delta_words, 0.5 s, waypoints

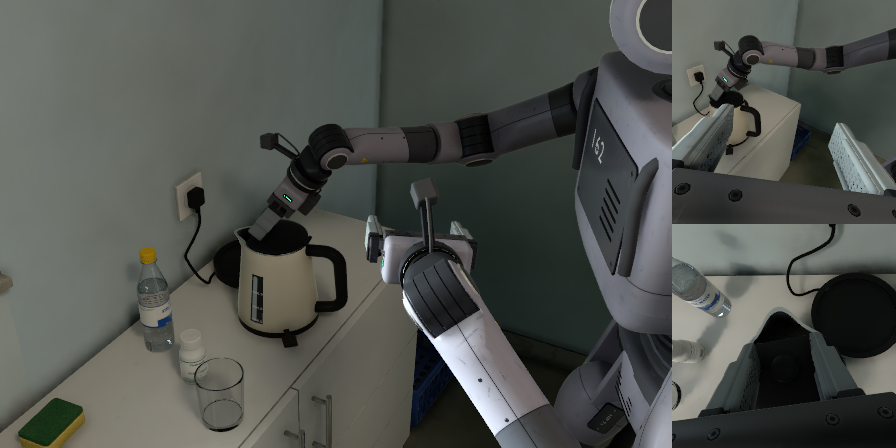R -125 718 1208, -57 80 16, 28 0 96, 50. L 101 504 829, -3 23 97, 100 8 1, 94. Camera 916, 0 51 86, 100 -1 0

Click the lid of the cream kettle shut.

R right 7 up 12 near 1 tipnear 1 tipright 2 L left 4 down 1 away 2 tipaway 0
